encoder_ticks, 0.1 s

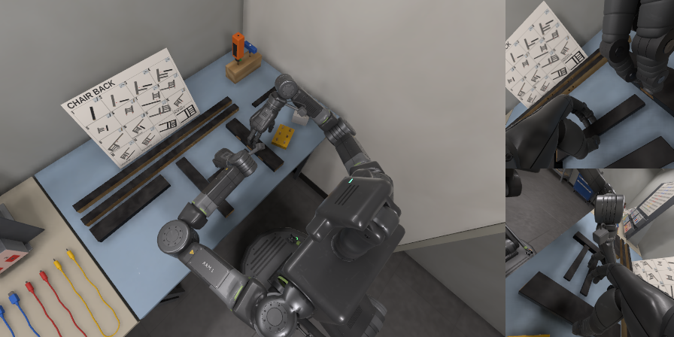R joints 63 42 -30 96 94 -99 -45, 479 -206 112, 1 1 -100, 2 100 1, 82, tips 15 -2 124, 24 95 126, 6 95 125, -10 40 66, -21 39 59. L joints 85 12 -85 99 40 -90 83, 513 -48 26, 1 -1 -100, -100 3 -1, 21, tips 15 -27 124, 24 -64 125, 6 -63 125, -10 -42 56, -22 -42 51. Torso joints 202. Base. Camera 175 234 930, 25 -35 -90, -71 -70 7
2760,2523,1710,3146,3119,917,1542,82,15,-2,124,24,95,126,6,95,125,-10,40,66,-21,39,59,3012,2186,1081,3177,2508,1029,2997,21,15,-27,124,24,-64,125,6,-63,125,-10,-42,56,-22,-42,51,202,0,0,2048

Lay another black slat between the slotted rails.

2760,2523,1710,3146,3119,917,1542,82,15,-2,124,24,96,126,6,95,125,-10,40,66,-21,39,59,3011,2188,1081,3178,2508,1031,2996,7,16,-40,120,23,-57,123,5,-57,123,-10,-42,56,-22,-42,51,202,0,0,2048
